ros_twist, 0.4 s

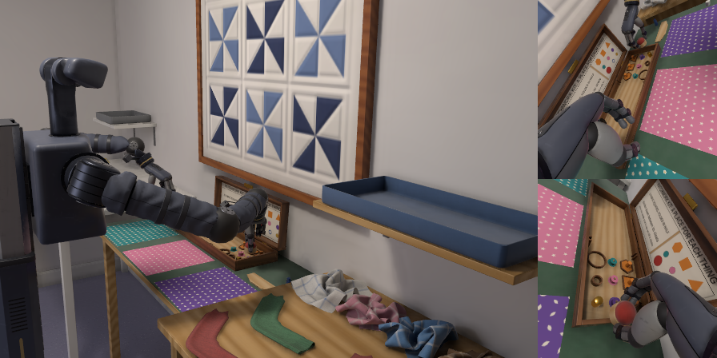R 622 -27 77, 0 0 -100, 47 88 -1, 35, tips 15 21 124, 24 70 125, 6 70 125, -10 43 56, -22 42 51. L 445 355 178, 0 0 -100, -72 70 0, 29, tips 14 -25 125, 24 -69 125, 7 -69 125, -10 -40 66, -21 -39 60. Base. Camera -215 -1473 705, 52 82 -23, 85 -53 1

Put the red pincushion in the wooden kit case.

right_twist: {linear: {x: -0.040, y: 0.168, z: -0.001}, angular: {x: 0.00, y: -0.01, z: 0.52}}
right_gripper: {position: 0.020}
right_thumb: {thumb_x: 0.000, thumb_y: 0.000, thumb_z: 0.000}
right_index: {index_x: 0.000, index_y: 0.000, index_z: 0.000}
right_middle: {middle_x: 0.000, middle_y: 0.000, middle_z: 0.000}
right_ring: {ring_x: 0.000, ring_y: 0.000, ring_z: 0.000}
right_little: {little_x: 0.000, little_y: 0.000, little_z: 0.000}
left_twist: {linear: {x: 0.000, y: 0.000, z: 0.000}, angular: {x: 0.00, y: 0.00, z: 0.00}}
left_gripper: {position: 0.029}
left_thumb: {thumb_x: 0.000, thumb_y: 0.000, thumb_z: 0.000}
left_index: {index_x: 0.000, index_y: 0.000, index_z: 0.000}
left_middle: {middle_x: 0.000, middle_y: 0.000, middle_z: 0.000}
left_ring: {ring_x: 0.000, ring_y: 0.000, ring_z: 0.000}
left_little: {little_x: 0.000, little_y: 0.000, little_z: 0.000}
cmd_vel: {linear: {x: 0.000, y: 0.000}, angular: {z: 0.000}}
